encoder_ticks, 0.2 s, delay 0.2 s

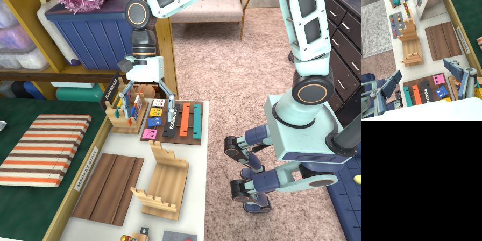R joints 18 25 27 89 18 66 92, 545 142 220, 2 46 -89, 100 -5 0, 126. Torso joints 272. Base. Camera 378 493 642, 12 -63 -77, -99 -10 -7
2258,2330,2354,3058,2250,2795,3092,126,272,0,0,2048

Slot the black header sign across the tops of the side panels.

2258,2329,2354,3058,2250,2795,3092,126,272,-11,-64,2047
